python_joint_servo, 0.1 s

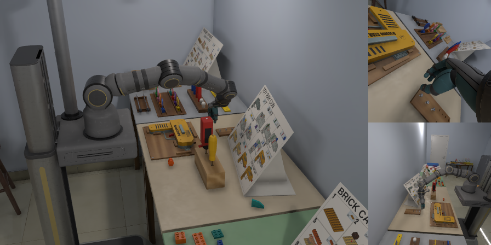R joints 6 73 33 56 7 58 -97, 553 197 79, -1 1 -100, -15 99 1, 17, tips 13 25 105, 20 54 105, 5 54 105. Torso joints 583. Base. Camera 91 -1343 901, 18 87 -46, 98 -21 -1
arm.servo_j([0.109, 1.268, 0.580, 0.973, 0.122, 1.005, -1.688])
arm.gripper.move(0.017)
arm.move_thumb(0.013, 0.025, 0.105)
arm.move_index(0.020, 0.054, 0.105)
arm.move_middle(0.005, 0.054, 0.105)
torso.move(0.583)
base.move(0.000, 0.000, 0.000)

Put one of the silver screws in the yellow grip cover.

arm.servo_j([0.099, 1.268, 0.535, 0.974, 0.179, 0.817, -1.487])
arm.move_thumb(0.013, 0.024, 0.105)
arm.move_middle(0.005, 0.054, 0.106)
